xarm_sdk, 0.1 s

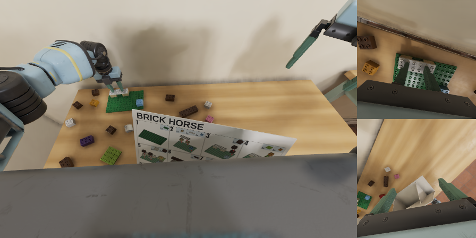R 397 -340 352, 1 0 -100, -65 -76 -1, 110. L 665 297 49, 1 -1 -100, 8 -100 1, 38. Base. Head -3 60. Camera 178 -4 551, 50 -3 -87, -5 -100 0
right.set_servo_cartesian([397.4, -340.4, 352.3, -179.7, -0.2, -40.2])
right.set_gripper_position(850)
left.set_servo_cartesian([665.2, 297.2, 48.6, 179.5, -0.3, 4.7])
left.set_gripper_position(293)
base.move(0.0, 0.0, 0.0)
head.move(-3.0, 60.3)

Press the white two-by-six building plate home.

right.set_servo_cartesian([400.0, -339.6, 351.6, -179.8, -0.1, -40.2])
left.set_servo_cartesian([664.7, 297.2, 32.9, 179.3, -0.1, 4.6])
left.set_gripper_position(292)
base.move(0.2, 0.0, 0.0)
